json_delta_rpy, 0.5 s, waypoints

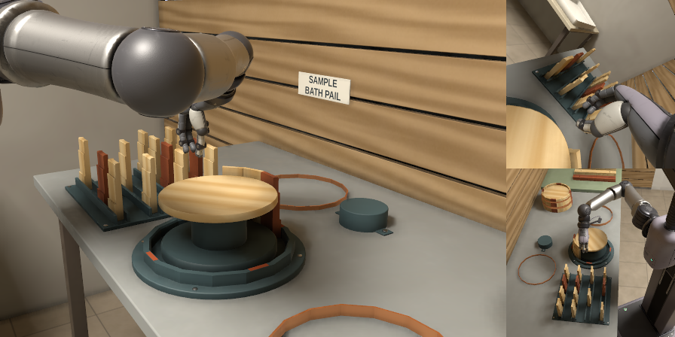R 341 -253 144, 3 4 -100, 44 90 5, 19, tips 12 23 104, 20 55 105, 5 55 105, -8 33 55. Base. Camera -395 -772 380, 84 46 -29, 48 -88 0

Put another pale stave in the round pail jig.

{"arm": {"position": {"x": -20.9, "y": 65.2, "z": -0.7}, "rotation": {"roll": 0.7, "pitch": 0.3, "yaw": 35.8}, "grip": 0.25, "thumb": {"thumb_x": -0.1, "thumb_y": 0.1, "thumb_z": 0.0}, "index": {"index_x": -0.1, "index_y": -0.6, "index_z": -0.1}, "middle": {"middle_x": 0.0, "middle_y": -0.4, "middle_z": 0.0}, "ring": {"ring_x": 0.0, "ring_y": 0.0, "ring_z": 0.1}}, "base": {"forward": -0.2, "left": -0.1, "turn_left": 0.0}}
